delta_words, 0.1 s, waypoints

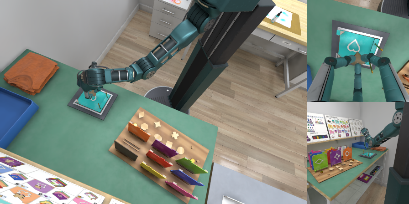R -208 754 407, -4 100 5, 78 7 -62, 17, tips 0 -15 150, 15 9 151, -15 9 151. Base. Camera 863, 14 89 44, 99 -15 0

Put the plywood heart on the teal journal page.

R left 15 down 22 away 8 tipnear 1 cw 5 tipright 1 close 15t500502499i492495496m508495496 B501500500
